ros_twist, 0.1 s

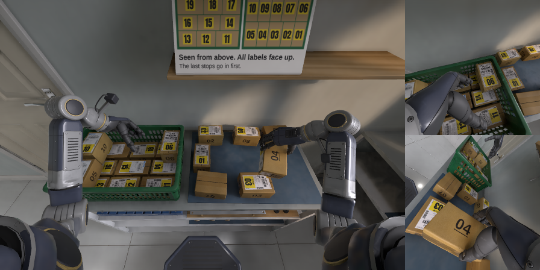R 468 -308 224, 17 -7 -98, 26 97 -2, 88, tips 15 -3 125, 21 100 126, 4 98 125, -12 98 122, -28 95 107. L 472 253 285, -27 -49 -83, -93 -9 36, 96, tips 15 9 124, 21 -101 126, 4 -103 126, -13 -104 122, -28 -102 103. Base. Head 0 50. Camera 111 -1 749, 64 0 -77, 0 -100 0

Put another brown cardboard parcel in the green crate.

right_twist: {linear: {x: 0.046, y: 0.226, z: 0.081}, angular: {x: -0.06, y: -0.31, z: -0.19}}
right_gripper: {position: 0.073}
right_thumb: {thumb_x: 0.000, thumb_y: 0.000, thumb_z: 0.000}
right_index: {index_x: 0.000, index_y: 0.000, index_z: 0.000}
right_middle: {middle_x: 0.000, middle_y: 0.000, middle_z: 0.000}
right_ring: {ring_x: 0.000, ring_y: 0.000, ring_z: 0.000}
right_little: {little_x: 0.000, little_y: 0.000, little_z: 0.000}
left_twist: {linear: {x: 0.082, y: -0.117, z: -0.001}, angular: {x: -0.54, y: 0.49, z: 0.11}}
left_gripper: {position: 0.096}
left_thumb: {thumb_x: 0.000, thumb_y: 0.000, thumb_z: 0.000}
left_index: {index_x: 0.000, index_y: 0.000, index_z: 0.000}
left_middle: {middle_x: 0.000, middle_y: 0.000, middle_z: 0.000}
left_ring: {ring_x: 0.000, ring_y: 0.000, ring_z: 0.000}
left_little: {little_x: 0.000, little_y: 0.000, little_z: 0.000}
cmd_vel: {linear: {x: 0.000, y: 0.000}, angular: {z: 0.00}}
head: {pan: 0.00, tilt: 0.00}
